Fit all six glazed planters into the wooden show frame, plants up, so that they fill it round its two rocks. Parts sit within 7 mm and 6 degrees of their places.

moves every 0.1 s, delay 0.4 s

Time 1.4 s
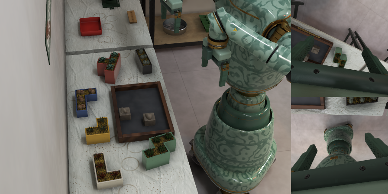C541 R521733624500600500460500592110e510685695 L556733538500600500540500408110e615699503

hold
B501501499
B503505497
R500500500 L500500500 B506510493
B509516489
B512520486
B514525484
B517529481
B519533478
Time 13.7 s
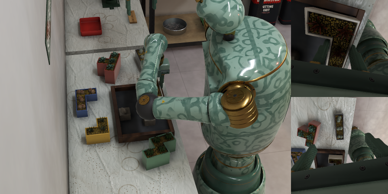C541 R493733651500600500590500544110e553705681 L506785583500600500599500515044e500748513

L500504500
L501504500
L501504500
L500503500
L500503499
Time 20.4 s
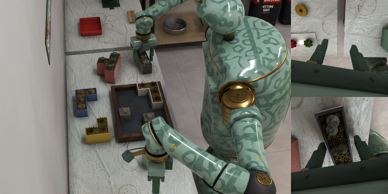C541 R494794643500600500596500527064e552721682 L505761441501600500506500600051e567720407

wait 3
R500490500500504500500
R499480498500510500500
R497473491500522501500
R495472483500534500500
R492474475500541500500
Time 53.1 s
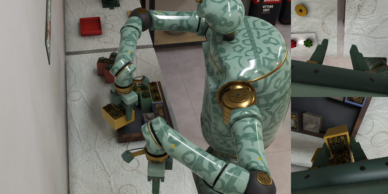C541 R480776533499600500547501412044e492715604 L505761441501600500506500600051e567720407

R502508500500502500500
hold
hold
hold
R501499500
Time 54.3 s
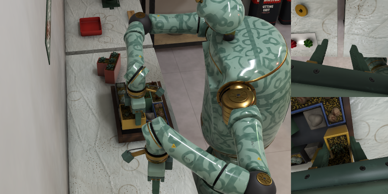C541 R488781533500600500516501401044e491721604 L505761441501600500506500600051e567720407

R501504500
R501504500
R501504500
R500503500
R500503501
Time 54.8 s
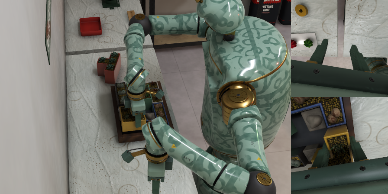C541 R488783533500600500516500401044e491723604 L505761441501600500506500600051e567720407

R501504501
R501504500
R500504500
R500503500
R500504500
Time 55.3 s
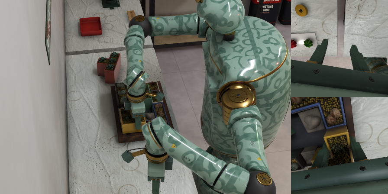C541 R488786533500600500516500401044e491724604 L505761441501600500506500600051e567720407

R501504500
R501504500
R501503501
R500502501
R500502500
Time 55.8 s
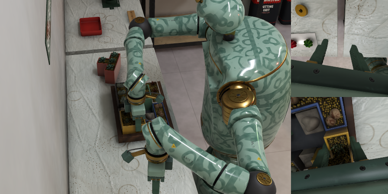C541 R488789533500600500516500401044e491726603 L505761441501600500506500600051e567720407

R500502500
R501502500
R501499500
hold
hold
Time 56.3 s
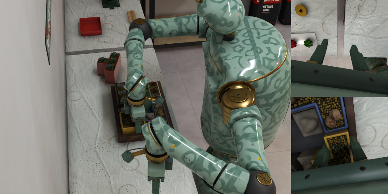C541 R488791533500600500516500401044e491727603 L505761441501600500506500600051e567720407

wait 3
R500499500500500500510
R500499500500500500507
hold
hold
R500494500
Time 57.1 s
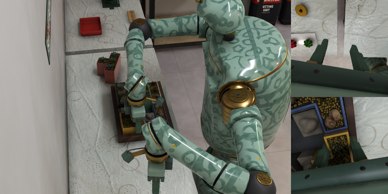C541 R488791533500600500516500401044e491727603 L505761441501600500506500600051e567720407

R501484500
R499474505500498500500
R496469512500495500500
R492471523500491500540
R487480536500487500540
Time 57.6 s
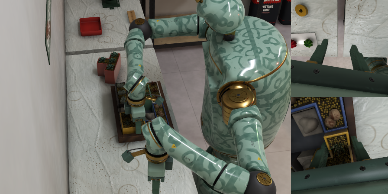C541 R488789533500600500516500401051e491725603 L505761441501600500506500600051e567720407

R483488546500483500540
R482492550500481500519
R483493549500482500500
R483493548500482500500
R483494548501482500500
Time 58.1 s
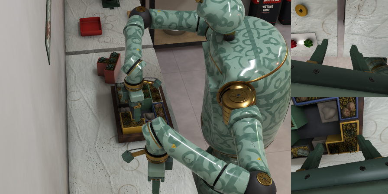C541 R484776544500600500531500405102e492716618 L505761441501600500506500600051e567720407

R483495549501482500500
R482495549501482500500
R482496549500482500500
R482496549500482500500
R483497549501482500500
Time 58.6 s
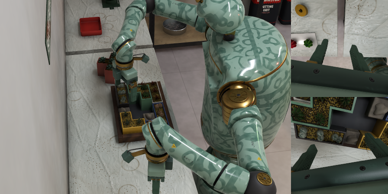C541 R475773570500600500561500421110e499711639 L505761441501600500506500600051e567720407

R483497549501482500500
R482498549500482500500
R482499549500482500500
R483500549501482500500
R484502545501483501500
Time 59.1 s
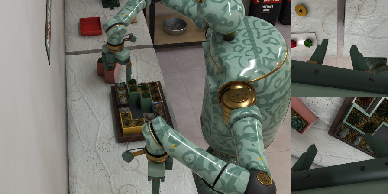C541 R465771595500600500583500445110e509708654 L505761441501600500506500600051e567720407

R486504539501485501500
R490506530500488500500
R493507520500491500500
R496506511
R499503504501498501500
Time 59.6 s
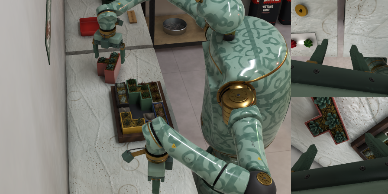C541 R456772620500600499596500473110e515709661 L505761441501600500506500600051e567720407

hold
hold
hold
hold
R501506500
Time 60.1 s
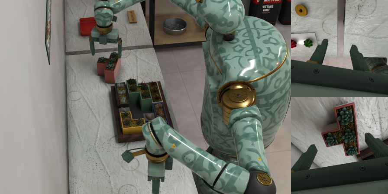C541 R454775627500600500599500484110e516710662 L505761441501600500506500600051e567720407

R502513500500500499500
R502518500
R501519499
R501516499
R501511500
hold
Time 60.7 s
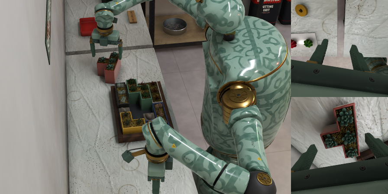C541 R454778627500600500599500484110e516712662 L505761441501600500506500600051e567720407

R500501500
R500500500
R500500500500500500466
R501499500
hold
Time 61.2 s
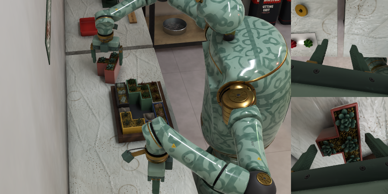C541 R454784627500600500599500484110e515714662 L505761441501600500506500600051e567720407

hold
hold
hold
hold
R501488500500504500500
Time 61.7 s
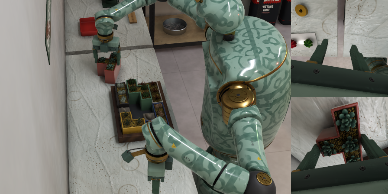C541 R454784627500600500599500484090e515715662 L505761441501600500506500600051e567720407

R502477498500510500500
R505465490500521501500
R510459481500532500500
R514459472500540500500
R518464465500542500500
R521469461500543500500
R522473460500543500500
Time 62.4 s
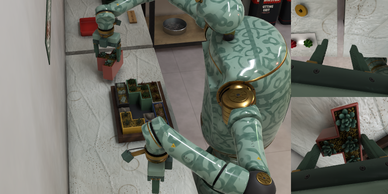C541 R456773623500600500590500456090e516710662 L505761441501600500506500600051e567720407

R523477458500543500500
R524480457500543500500
R524482456499543500500
R524484455499543500500
R525487455499544499500
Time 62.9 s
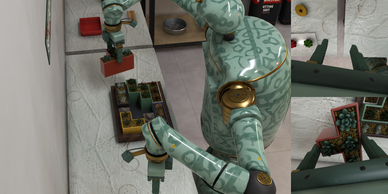C541 R467758604500600500533500406090e514705658 L505761441501600500506500600051e567720407

R526490454500544499500
R526493453500544500500e481500470
R526497454500543500500e481504468
R525503455499543500500e481510466
R523510458499542500500e482515466
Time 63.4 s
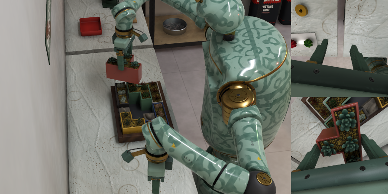C541 R479752581500600500455500411090e505704647 L505761441501600499506500600051e567720407

R518519467499538500500e486520474
R512524478499531500500
R507522489499520500500
R503516497500509500500
R501507500500503500500
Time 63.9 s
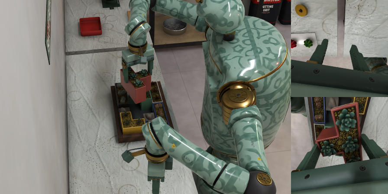C541 R491756559500600501406500466090e496709630 L505761441501600500506500600051e567720407

hold
hold
hold
R500498501
R501499502499500501500
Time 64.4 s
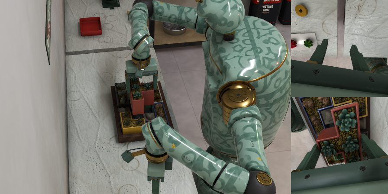C541 R492764556500600500401500484090e495716627 L505761441501600500506500600051e567719407

R501501502
R501502501
R501503500
R501503500
R501504500
R500503500
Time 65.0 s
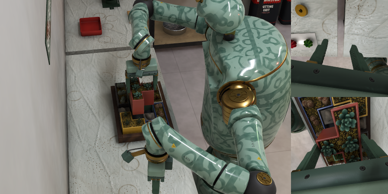C541 R492765557499600499401499484090e495717629 L505761441501600500506500600051e567719407

R500503500
R500503500
R501503500
R501503500
R501503500
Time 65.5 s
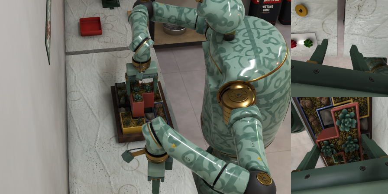C541 R492768557500600499401499484090e495719629 L505761441501600500506500600051e567719407

R501503500
R501503500
R501503500
R501503500
R501503500
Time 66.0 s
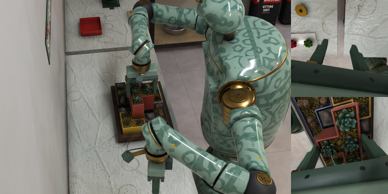C541 R492771557500600499401499484090e495721629 L505761441501600500506500600051e567719407

R500503500
R500503500
R501503500
R501503500
R501503500
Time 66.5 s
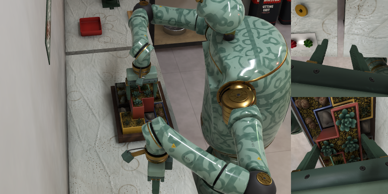C541 R492774557500600499401499484090e495722629 L505761441501600500506500600051e567719407

R500503501
R500503501
R501503500
R501503500
R501503500
